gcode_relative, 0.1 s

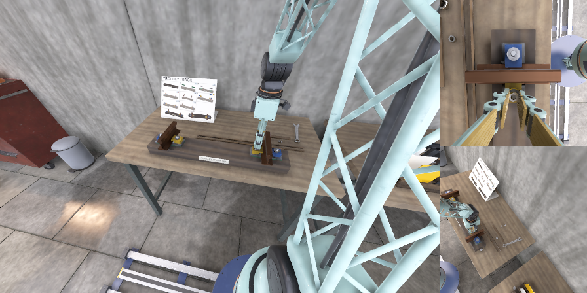R 514 -180 132, 0 0 -100, -78 63 0, 18. Base. Head -20 42. Camera 59 182 597, 70 -25 -66, -34 -94 0

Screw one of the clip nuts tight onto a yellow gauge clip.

G91 G1 X-0.1 Y0.0 Z-0.3 A0.0 B0.0 C-8.6 S8.2
